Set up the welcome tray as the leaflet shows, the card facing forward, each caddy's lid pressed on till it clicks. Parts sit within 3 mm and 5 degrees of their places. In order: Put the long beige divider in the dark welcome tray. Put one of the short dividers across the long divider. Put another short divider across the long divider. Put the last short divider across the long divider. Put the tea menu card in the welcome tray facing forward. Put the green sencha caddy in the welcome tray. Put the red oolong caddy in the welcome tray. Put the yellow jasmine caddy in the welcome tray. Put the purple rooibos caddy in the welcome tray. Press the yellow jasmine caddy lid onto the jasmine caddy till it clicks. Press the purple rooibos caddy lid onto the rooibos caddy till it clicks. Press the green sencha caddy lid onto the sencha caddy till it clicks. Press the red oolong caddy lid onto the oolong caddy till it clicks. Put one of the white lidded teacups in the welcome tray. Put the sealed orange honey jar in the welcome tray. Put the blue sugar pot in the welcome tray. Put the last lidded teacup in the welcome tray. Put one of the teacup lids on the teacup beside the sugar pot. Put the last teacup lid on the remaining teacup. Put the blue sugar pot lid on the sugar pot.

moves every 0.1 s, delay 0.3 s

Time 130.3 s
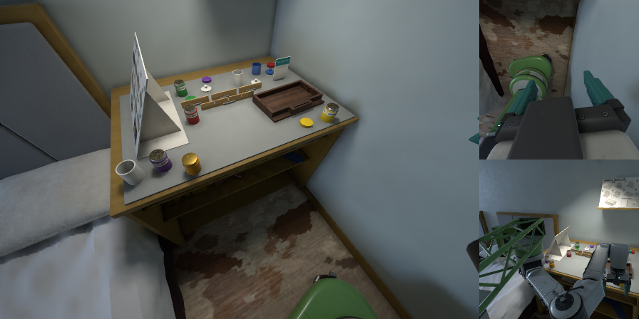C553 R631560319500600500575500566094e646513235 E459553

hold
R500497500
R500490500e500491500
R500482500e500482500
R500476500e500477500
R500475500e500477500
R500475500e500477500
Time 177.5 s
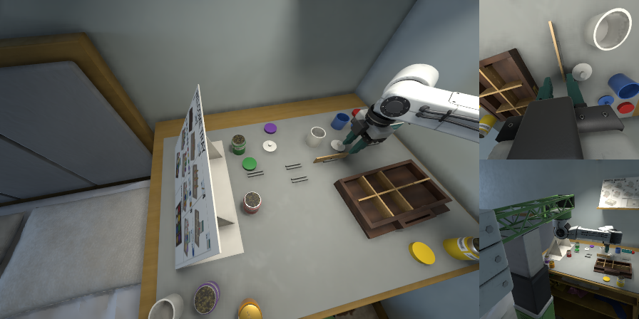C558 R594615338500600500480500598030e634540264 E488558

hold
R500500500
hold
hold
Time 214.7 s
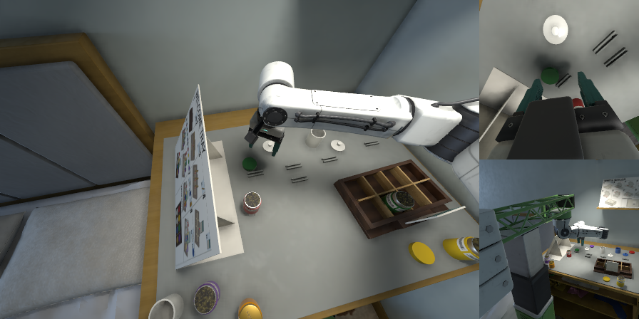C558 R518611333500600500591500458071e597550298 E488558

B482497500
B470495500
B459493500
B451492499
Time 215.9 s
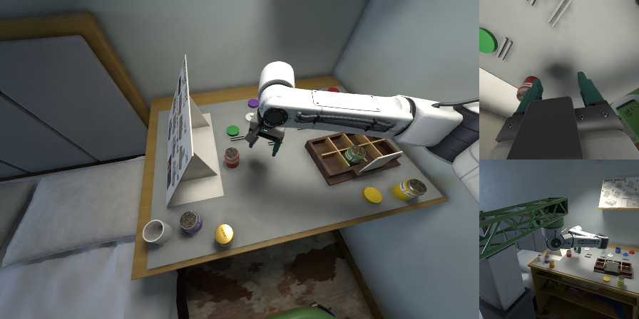C558 R518611333500600500591500458071e596550301 E488558

hold
hold
hold
hold
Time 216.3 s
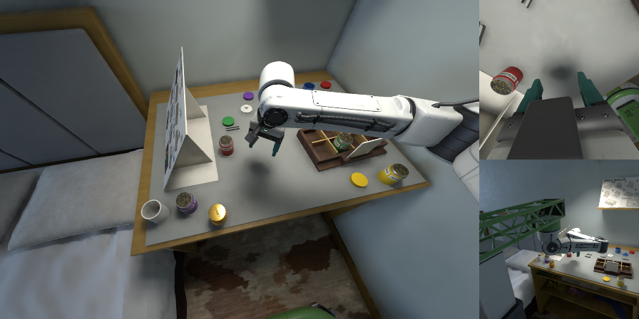C558 R518611333500600500591500458071e597550298 E488558

hold
hold
R488496505500499500500 B500500500
R475492511
R464488515500498500500
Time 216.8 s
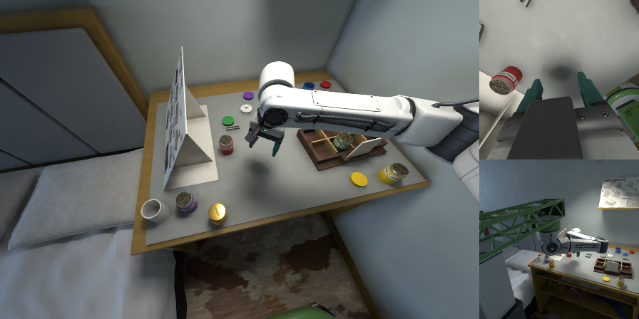C558 R518611333500600500591500458071e597550298 E488558

R458486518500497500500
R454486519500497500500e454487519
R454489519501498500500e454487516
R460500517501498500500e457495511
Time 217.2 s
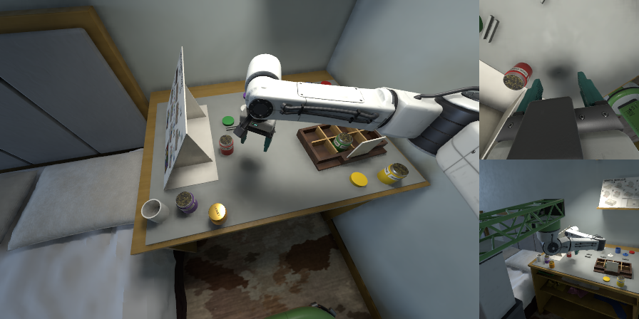C558 R509608337500600499592500460071e588549303 E488558

R467512514500498500500e465503505
R481518508
R493518503
R500511501
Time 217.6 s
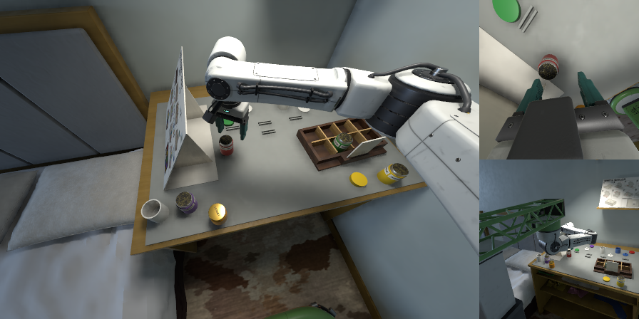C558 R490605345500600500593500463071e568545309 E488558

hold
hold
hold
hold
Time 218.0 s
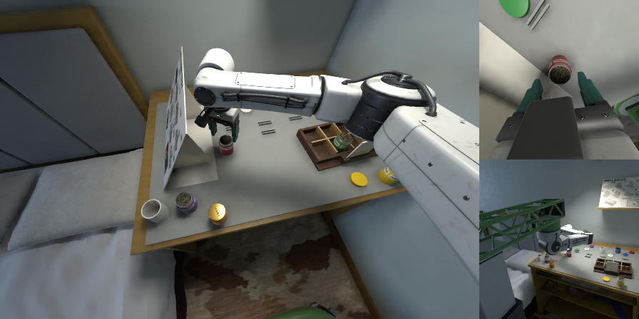C558 R485611347500600499593500464071e562548309 E488558

R501507500
R502515500
R502520500
R501520499500500500468
R500517499
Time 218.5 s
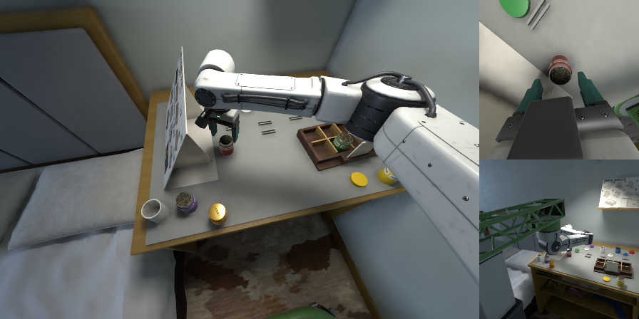C558 R485612347500600499593500464071e562549309 E488558

R500512500e499504499
R500507500
hold
hold
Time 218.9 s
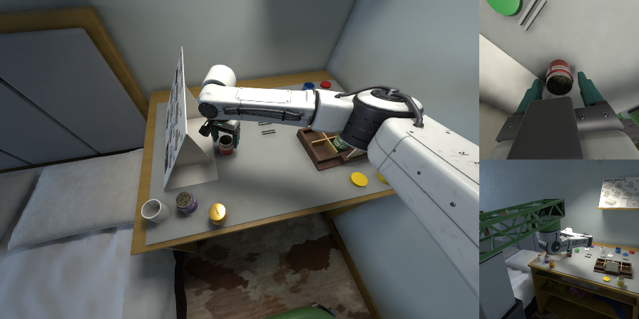C558 R485621347500600499593500464071e561553308 E488558

hold
hold
hold
hold
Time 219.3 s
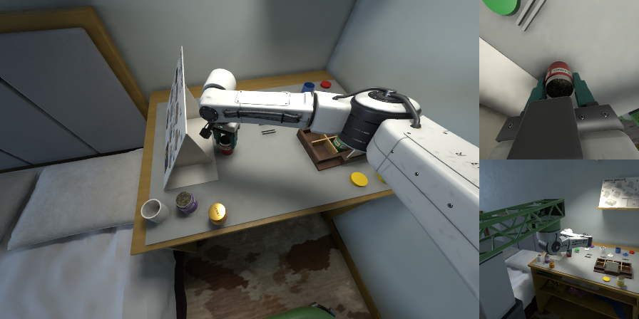C558 R485622347500600499593500464053e561553308 E488558

hold
hold
R500498499
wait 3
R503487500
R508475500
R522469502e523484501
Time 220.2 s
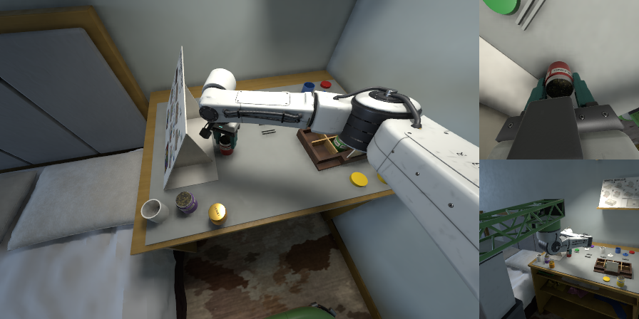C558 R485622347500600499593500464052e561553308 E488558

R536470503e534484498
R546476503500500500500e541487494
R550483503e542491491
R552490503e542494488
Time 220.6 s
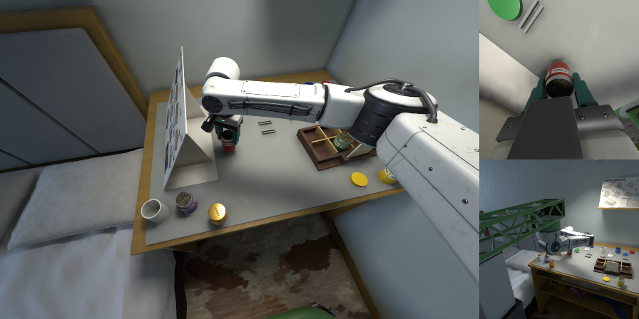C558 R490614347500600500593500464052e566549308 E488558

R553492503e541496485
R553493503e538496484
R553494504e537495482
R553494504e535495481
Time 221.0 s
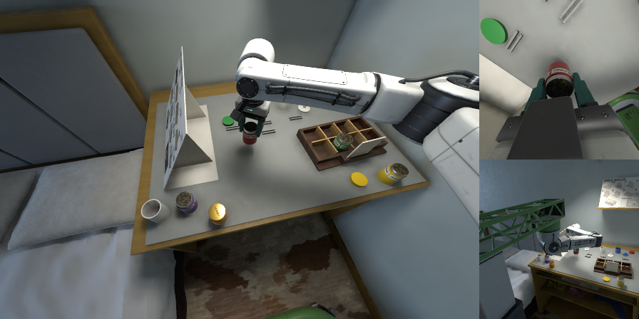C558 R511606349500600500593500464052e585545305 E488558

R553494503e533496480
R553494503e531494480
R553494504e528494480
R553493504e526493480
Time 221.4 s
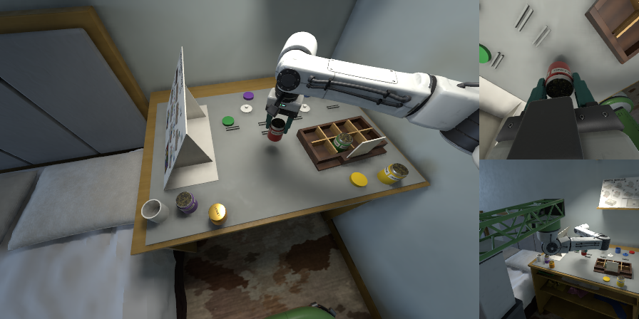C558 R534604351500600500593500464052e601544297 E488558

R553493503
R553494503
R552494503
R553494504e518493481
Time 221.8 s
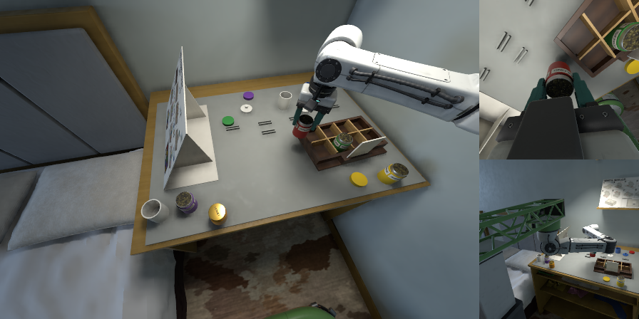C558 R557601353500600500593500464052e614541288 E488558

R553493504e516490483
R553493504e513491486
R553494503e511495487
R553494503e510495487
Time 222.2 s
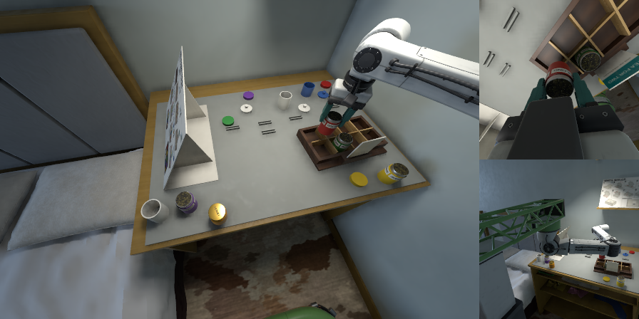C558 R579599355500600500593500464052e623539280 E488558

R553495503e508494490
R553498504e505497493
R551503504e502500497
R544514502e500506500
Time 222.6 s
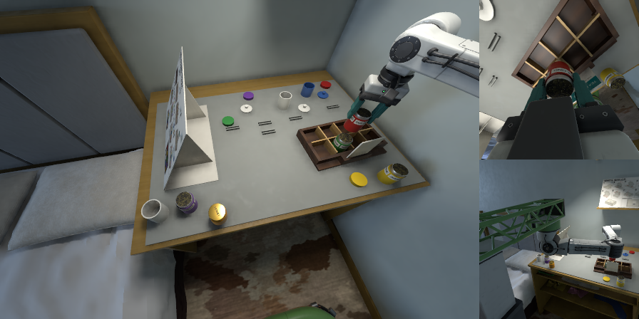C558 R602596357500600500593500464052e628537274 E488558

R535522501e499510500
R520524501e498510501
R507520501
R500511500
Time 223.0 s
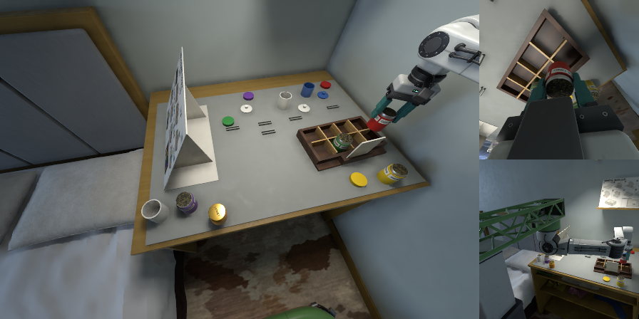C558 R624599358499600500593500464052e629537273 E488558

R499504500
hold
hold
R499509499
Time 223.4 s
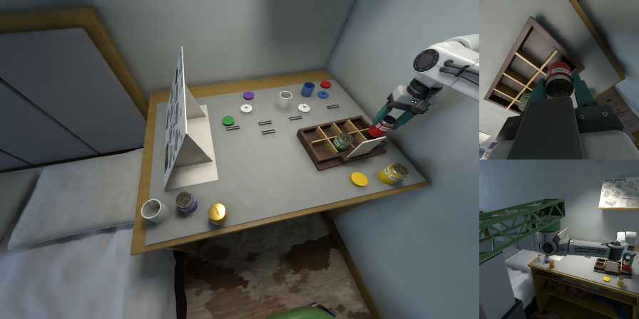C558 R629607359500600500593500464052e628540273 E488558

R499518499
R499523500
R499520500
R500517500
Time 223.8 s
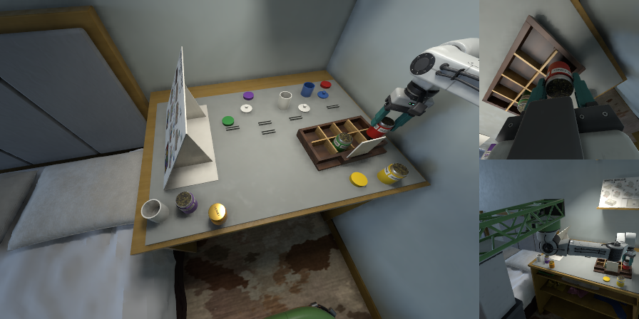C558 R629609359500600500593500464052e628541273 E488558

R500512500500500500510
R500507500500500500509
R500502499
hold
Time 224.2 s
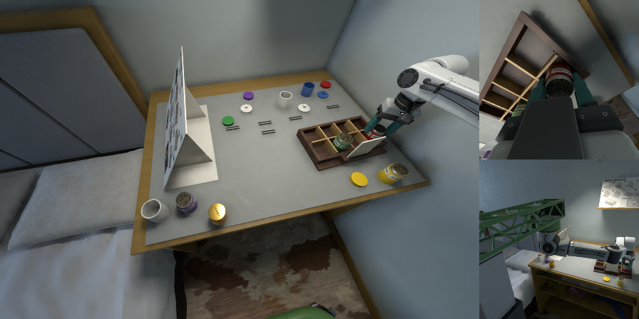C558 R629618359500600500593500464052e626547273 E488558

hold
hold
hold
hold
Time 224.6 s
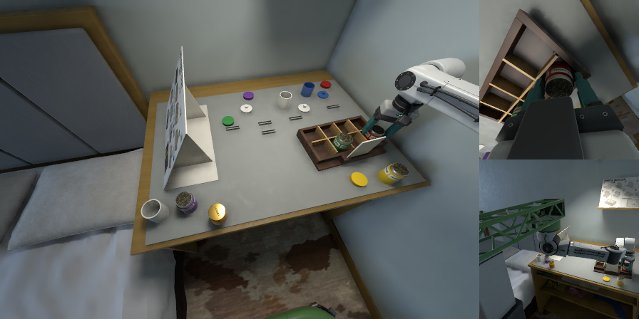C558 R629619359500600500593500464061e626548273 E488558

R500486500
R500471499e506484498
R501459493e512475490
R501455485500501500511
R502462471500503501500
R503473458500504501500
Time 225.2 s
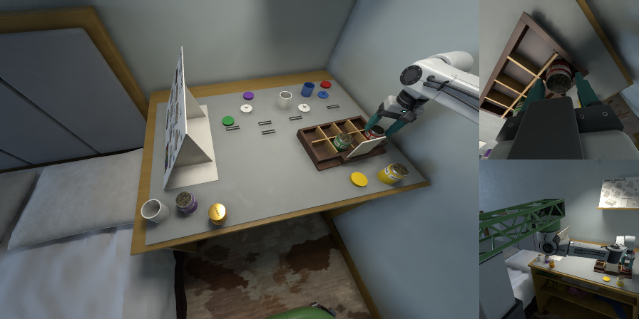C558 R629613358500600500593500464061e627545273 E488558

R503485450499505500500e523494453
R503493448499505500500e520497450
R503503448499505501500e516504450
R503513450500504501500e512509452
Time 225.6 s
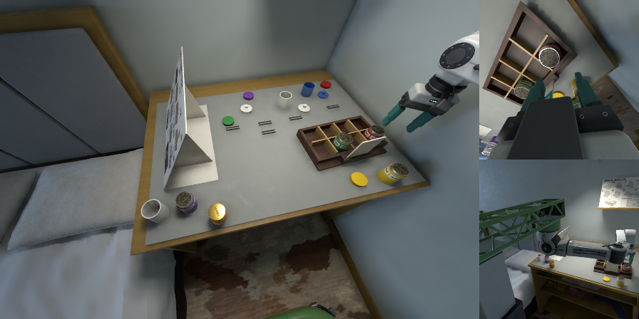C558 R630597347500600501592500461061e636537261 E488558

R502525462500503501500e506515464
R501534476499503501500
R500532488
R500523495
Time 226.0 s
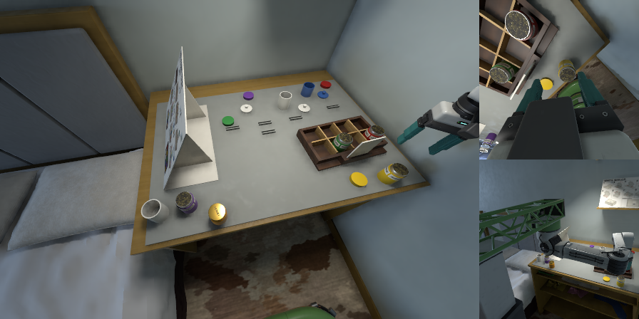C558 R632598325500600500589500455072e644538240 E488558

R500511499
hold
R500500500
hold
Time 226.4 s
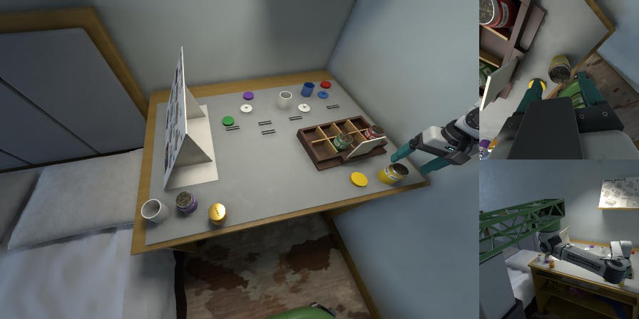C558 R632610318499600500588501452072e644546233 E488558

R500501500
R500507500
R500514499
R500519499
R500520500500500500468
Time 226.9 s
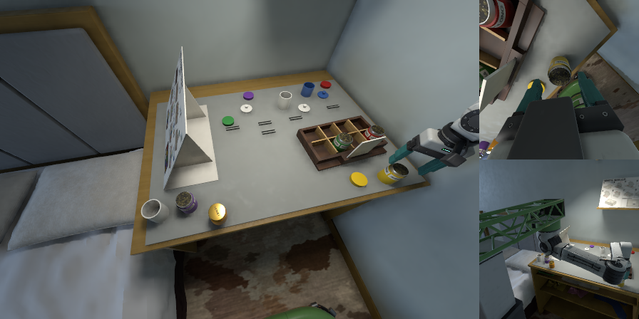C558 R632612319499600500588500452072e643547234 E488558

R500517500
R500512500
R500506500
hold
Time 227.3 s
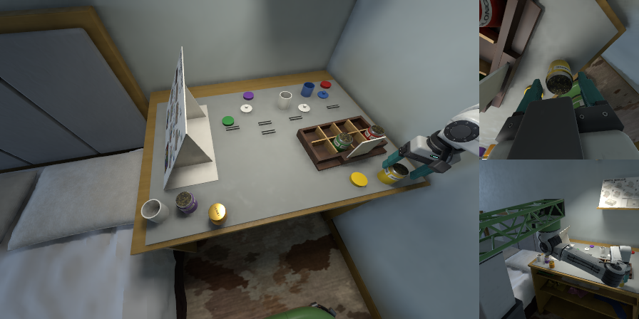C558 R632620318499600499588500453072e642551234 E488558

hold
hold
hold
R501487501e503490500
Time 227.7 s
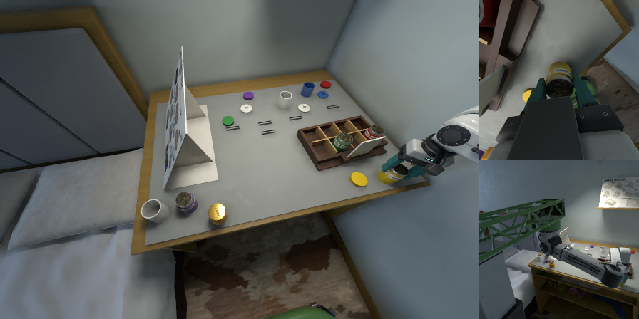C558 R632622318499600499588500453053e642553234 E488558

R502473503e505481501
R508462512
R513459522
R517463532500500500500
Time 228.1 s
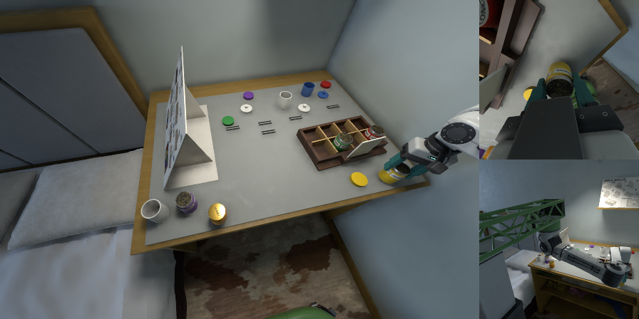C558 R632619319500600500588500452052e642551234 E488558

R518471540
R512480546e489483545
R502486548e484487548
R484489544e482492544
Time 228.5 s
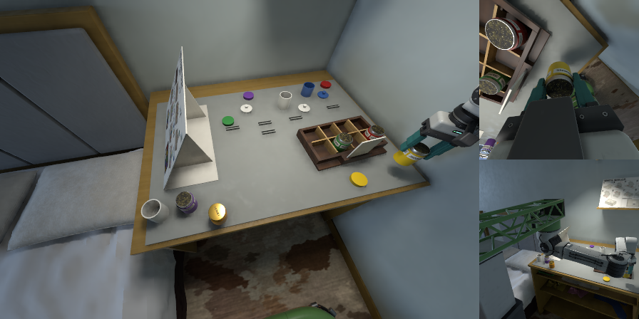C558 R638603330499600499588500453052e643542242 E488558

R468491536e484494533
R456495523
R451500512
R454511505
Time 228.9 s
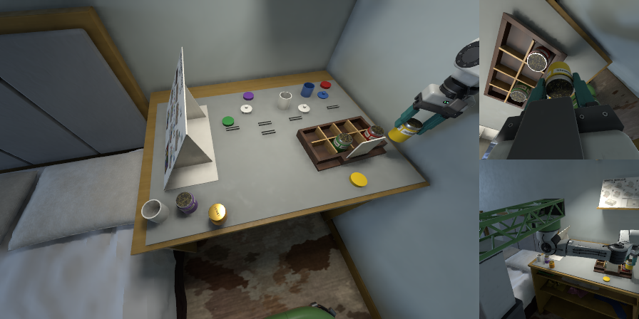C558 R635598349499600499588501453052e636537261 E488558

R463521502
R479523500e496511503
R492519499
R499511500
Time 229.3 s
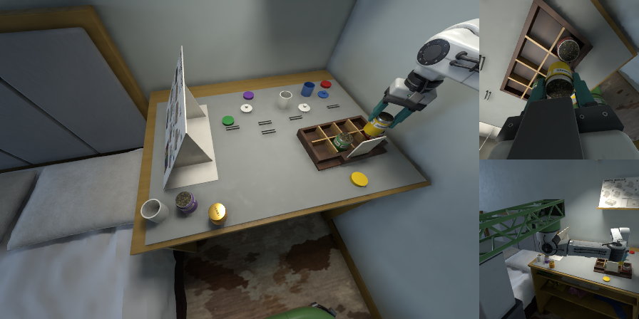C558 R616599354500600500588500453052e632538269 E488558

hold
hold
R501499499
R501501499
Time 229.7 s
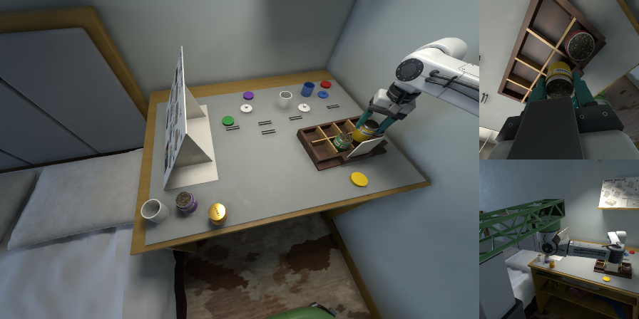C558 R612607354499600500588500453052e630542270 E488558

R500509500
R500517501
R500522501
R500522500
R500517500
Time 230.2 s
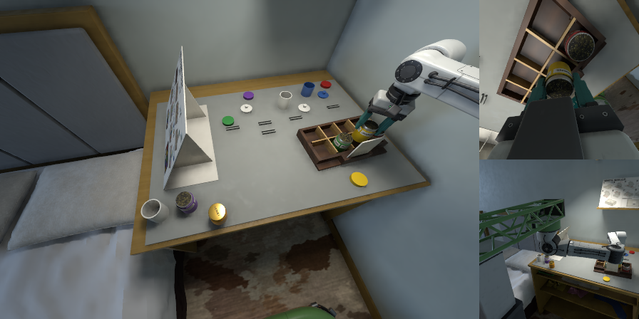C558 R612608354499600500588500453052e630543270 E488558

R499512500500500499510
R499506500500500499508
R500502500
hold
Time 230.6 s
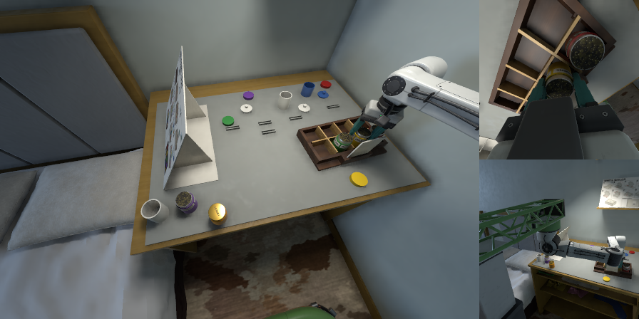C558 R612617354499600500588500452052e628549270 E488558

hold
hold
hold
hold
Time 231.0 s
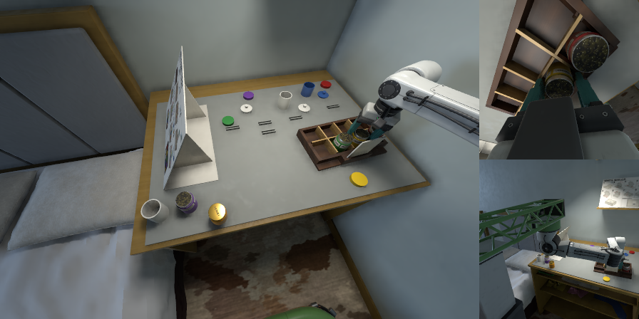C558 R612619354500600500588500452062e628549270 E488558

R500485500e503489499
R499470500e505481500
R494458498501499500500e507478498
R486454494e507479497
R475457489500499500500e506479497
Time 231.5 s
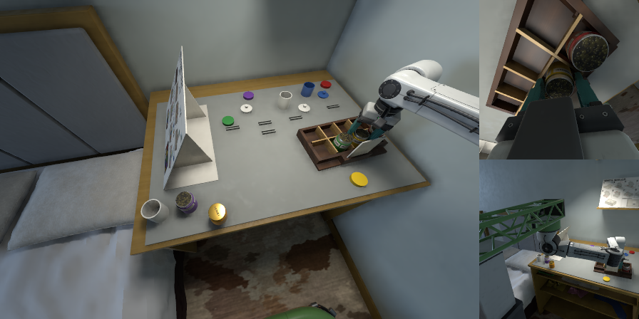C558 R612617354500600499588500452060e628548270 E488558

R464465486500498500511e504482498
R457474483501498500500
R454480481501498500500
R452485481500498500500
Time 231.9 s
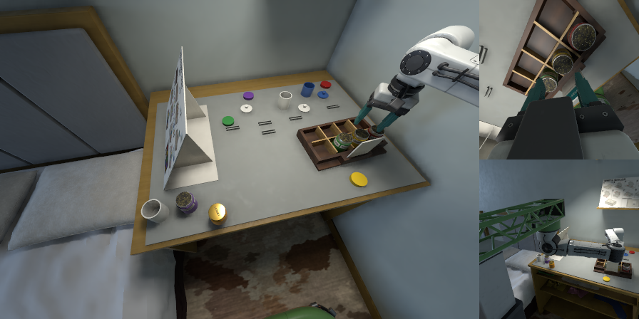C558 R606599351500600501589500454060e631539269 E488558

R450488481500498500500e495495509
R450492480500497500500e494496510
R450494480501497500500e492498512
R450495480501498500500e489498516
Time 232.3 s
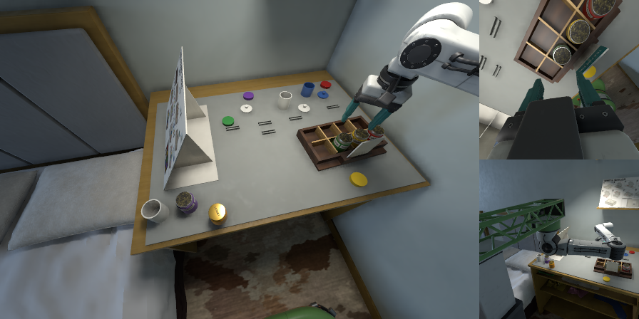C558 R587589343501600502590500456071e632536269 E488558

R450495480501498500500e486499519
R450494480500497500500e483498522
R450494480500497500500e480497524
R451495480501498500500e477498525
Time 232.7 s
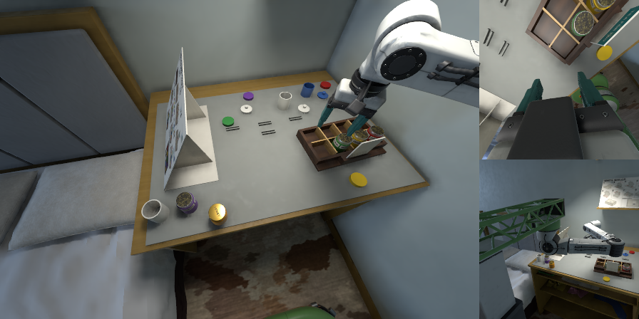C558 R565587335502600504591500460071e628534275 E488558

R451495480501498500500e475497526
R450495480501497500500e472495527
R450494481501497500500
R450494481501498500500
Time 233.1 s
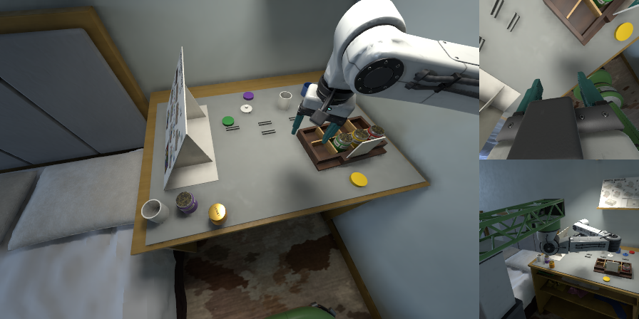C558 R544584326502600505593500463071e620533284 E488558

R450496480501498500500
R451495480501497500500
R451495480501497500500e456493523
R450495480501498500500e452492522
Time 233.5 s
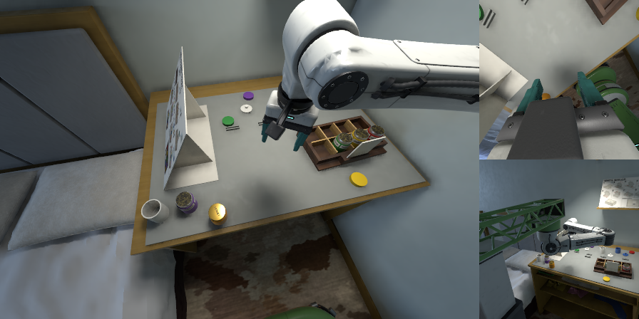C558 R522582317503600507594500466071e605531296 E488558

R450496480501498500500e449494519
R450497480501497500500e447496516
R450497480501497500500
R451503480501498500500
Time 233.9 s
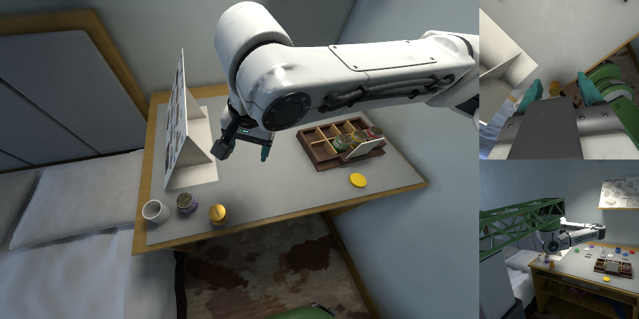C558 R501581308503600509595500470071e585529307 E488558

R451506481501498500500
R453513481501497500500
R456521482e452510498
R466533486501498501500e466515497
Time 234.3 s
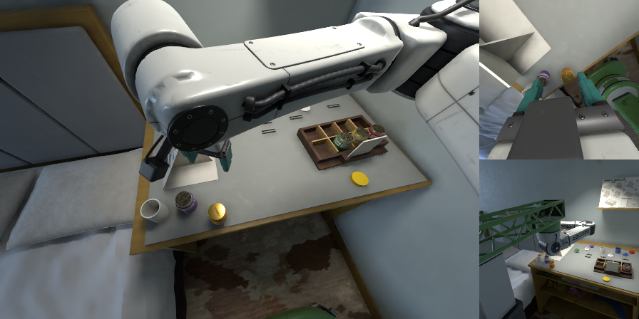C558 R480579299503599510596500473071e562526312 E488558

R478543491
R490548496
R497545499
R500536500e501519497
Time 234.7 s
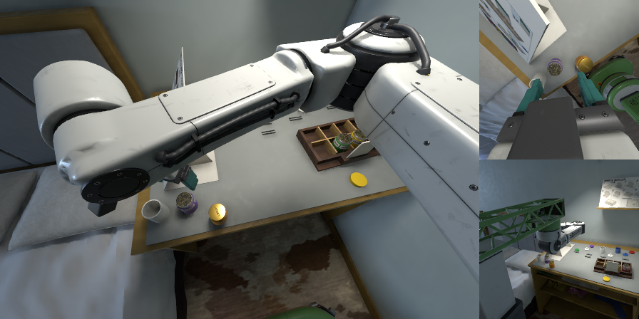C558 R461589292503599512597500476071e542532311 E488558

R501524500
R501512500
R501504500500500500500
hold
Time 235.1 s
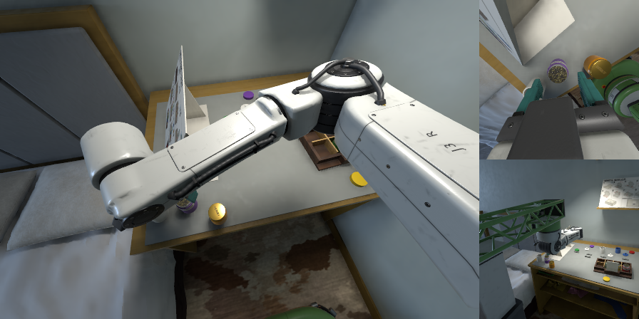C558 R459607290503599512597500477071e539542310 E488558

hold
R498507499
R497515499
R498520499
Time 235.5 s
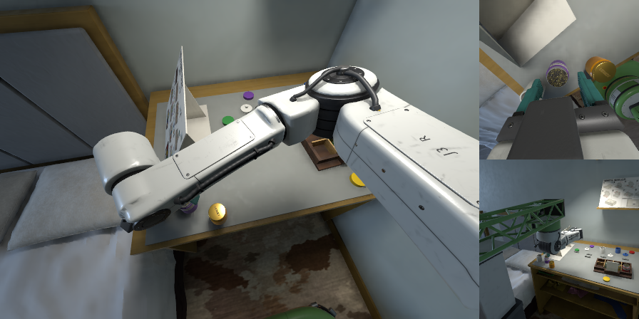C558 R459610291503599512597500477071e539544309 E488558

R499520500500500500469
R500517500
R500512499e500503499
R501507500
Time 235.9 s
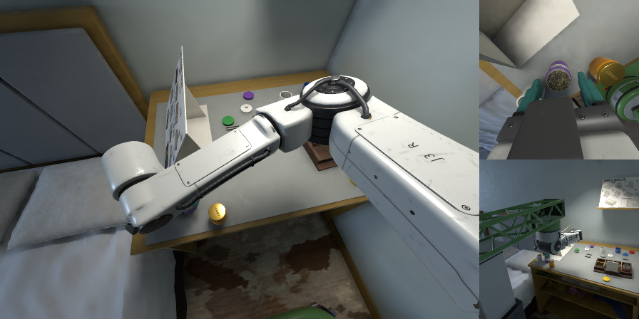C558 R458617290503599512597500477071e538548308 E488558

hold
R500500500
hold
hold
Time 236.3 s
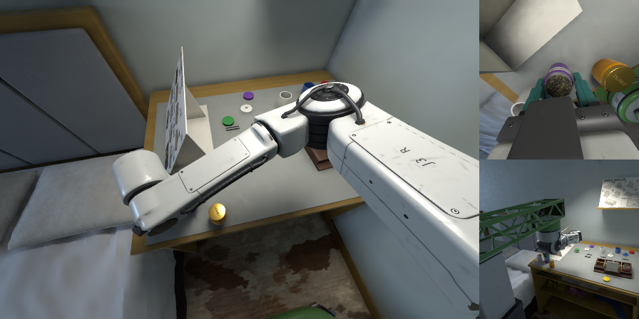C558 R458622290503599512597500477054e538550308 E488558

R500487500
R500472500
R500458500
R500450500e501471506
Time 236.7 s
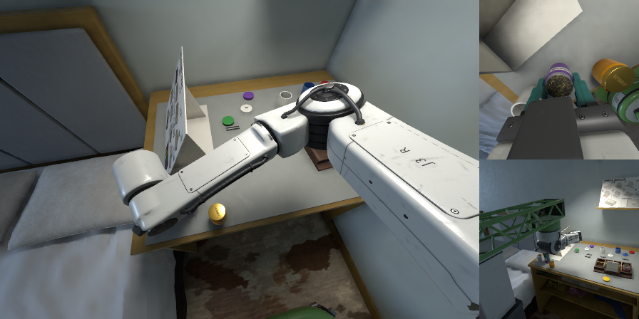C558 R458621290503599512597500477053e538550308 E488558

R501446500e501466506
R504446501e504468505
R514451506e513474504
R526459511500501500500e526477504
